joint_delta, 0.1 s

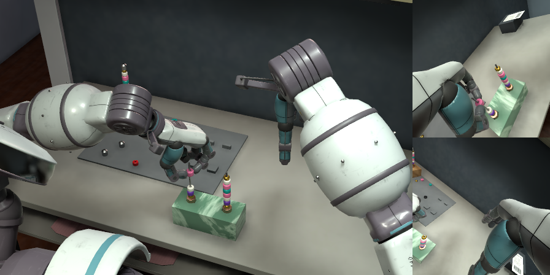R joints 97 78 -22 125 -99 97 -140, 590 -403 306, 0 0 -100, 100 0 0, 119, tips 21 -14 152, 30 130 154, 6 130 155. L joints 113 18 -69 120 55 -89 53, 606 -176 136, 1 -1 -100, -77 64 -2, 4, tips 24 -41 133, 27 -75 135, 9 -55 81. Torso joints 271. Base. Camera -406 -519 1071, 76 22 -61, 26 -96 -3

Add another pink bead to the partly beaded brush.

R499501500500500499500500t500500500i500500500 L482505487504478512500496t501498499i501502499m500500500 B500500500
